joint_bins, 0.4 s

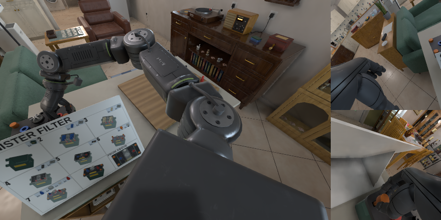R joints 96 39 -103 75 131 -63 -65, 569 -140 1009, 0 0 -100, 0 100 0, 12, tips 12 25 104, 20 48 105, 5 52 105, -8 36 47, -18 35 42. L joints -19 135 37 105 109 -59 44, 514 243 1244, 0 0 -100, -100 0 0, 81, tips 13 10 103, 18 -89 104, 3 -90 105, -11 -90 102, -24 -88 86. Torso joints 742. Base. Head -63 52. Camera 88 -67 1406, 28 -55 -78, -89 -45 0

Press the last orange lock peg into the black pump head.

125 128 128 127 127 129 127 0 128 128 128 128 128 128 128 128 128 128 128 128 128 128 128 128 128 128 128 128 128 128 255 128 128 128 128 128 128 128 128 128 128 128 128 128 128 128 128 128 128 128 128 128
